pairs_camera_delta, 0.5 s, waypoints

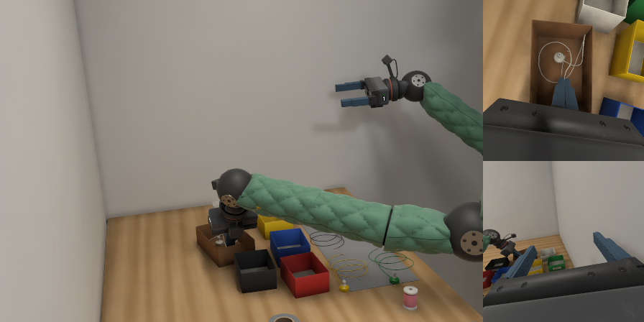R 289 -189 1620, -99 11 8, 2 -46 89, 110. L -28 203 1418, -8 68 73, 97 -13 22, 0. Camera 678, -6 -95 -32

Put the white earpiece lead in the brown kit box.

R: position x=+1 y=+0 z=+0 rotation rx=+0.0 ry=+0.0 rz=+0.1 | L: position x=+6 y=+8 z=+0 rotation rx=+0.0 ry=+0.0 rz=-0.1
